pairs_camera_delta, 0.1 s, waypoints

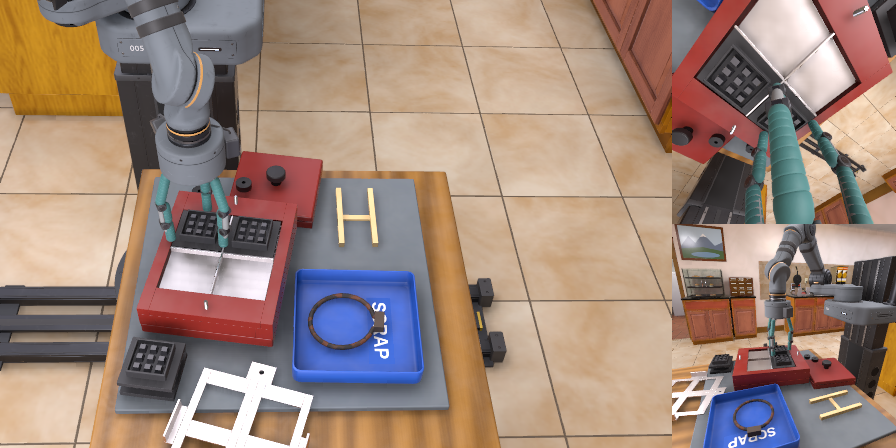R -224 3 1280, -5 69 73, -11 72 -69, 84. Base. Camera 1895, 5 -68 -73

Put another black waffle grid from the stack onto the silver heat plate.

position x=+0 y=-3 z=-3 rotation rx=-0.4 ry=+0.2 rz=-0.2 | base forward=+0 left=-1 turn_left=+0.0
